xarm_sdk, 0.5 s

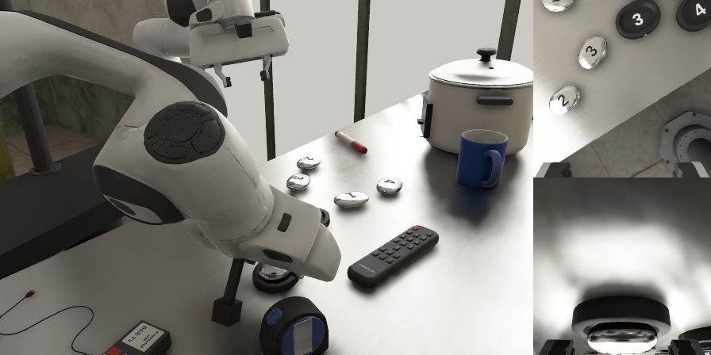R 765 -234 29, -4 54 -84, -100 -7 0, 60. L 514 82 197, 36 -25 -90, -69 -72 -8, 64. Camera 1041 -657 387, -50 76 -42, 84 53 -4
right.set_servo_cartesian([765.2, -233.7, 29.2, 179.7, 32.8, -86.4])
right.set_gripper_position(636)
left.set_servo_cartesian([514.4, 82.1, 196.6, -174.9, -25.4, -46.0])
left.set_gripper_position(679)

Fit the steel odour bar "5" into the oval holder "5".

right.set_servo_cartesian([756.5, -246.9, 78.2, 181.4, 31.6, -85.5])
left.set_servo_cartesian([514.5, 82.3, 196.6, -174.9, -25.4, -46.0])
